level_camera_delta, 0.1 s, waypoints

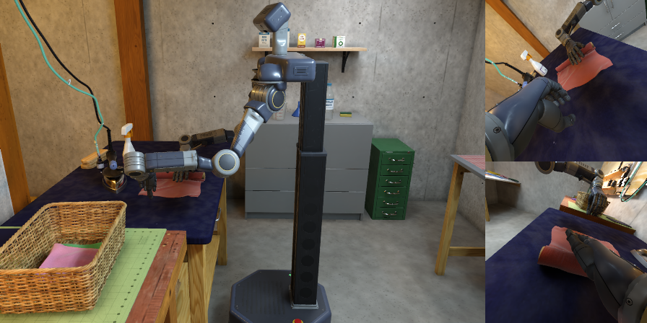R -237 661 1667, 30 88 -37, -22 -31 -92, 29, tips 56 104 75, 27 141 100, 5 153 102, -18 145 97, -40 123 85. L -349 572 1340, -1 97 26, 6 26 -96, 30, tips 15 -24 124, 21 -69 125, 4 -69 125, -12 -70 122, -27 -72 109. Base. Camera 1511, 0 32 95, 100 0 0

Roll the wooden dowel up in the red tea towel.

R501503487501500498501t500500500i500502496m500500500r500500500l501500500 L500500500501501501499t500500500i500500500m500500500r500500500l500500500 B500499500
